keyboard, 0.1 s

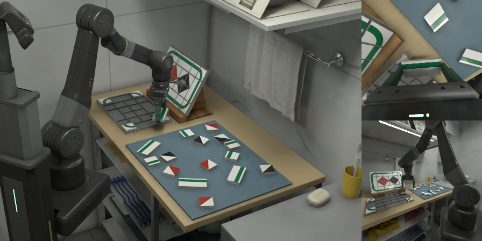R -65 1136 2049, -2 100 0, -16 -1 -99, 100. Base. Camera 1215, 1 50 87, 100 -2 0

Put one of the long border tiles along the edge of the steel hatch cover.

> a6 f2 w18 q4 x10
